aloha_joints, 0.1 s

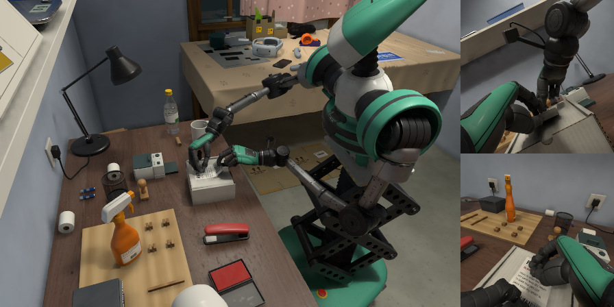R joints 47 51 -53 105 58 -37 42, 554 -92 94, 2 55 -84, 98 17 13, 0, tips 15 41 124, 24 50 125, 7 50 125, -10 41 60, -22 41 55. L joints 16 7 -60 105 -70 -56 82, 477 -98 107, 76 -17 -62, -64 -4 -77, 0, tips 14 -40 124, 23 -54 125, 6 -54 125, -10 -43 56, -22 -41 51. Torso joints 212. Base. Camera 596 825 821, -13 -80 -58, -99 16 0
[0.273, 0.119, -1.044, 1.828, -1.229, -0.985, 1.438, 0.00, 0.014, -0.040, 0.124, 0.023, -0.054, 0.125, 0.006, -0.054, 0.125, -0.010, -0.043, 0.056, -0.022, -0.041, 0.051, 0.818, 0.889, -0.919, 1.825, 1.009, -0.638, 0.740, 0.00, 0.015, 0.041, 0.124, 0.024, 0.050, 0.125, 0.007, 0.050, 0.125, -0.010, 0.041, 0.060, -0.022, 0.041, 0.055, 0.212, 0.000, 0.000, 0.000]

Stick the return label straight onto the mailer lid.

[0.274, 0.118, -1.043, 1.827, -1.228, -0.985, 1.437, 0.04, 0.014, -0.037, 0.124, 0.023, -0.056, 0.125, 0.006, -0.056, 0.125, -0.010, -0.042, 0.056, -0.021, -0.041, 0.051, 0.817, 0.888, -0.922, 1.820, 1.011, -0.638, 0.737, 0.00, 0.015, 0.044, 0.123, 0.024, 0.049, 0.125, 0.006, 0.048, 0.125, -0.010, 0.041, 0.060, -0.021, 0.040, 0.054, 0.211, 0.000, 0.000, 0.000]
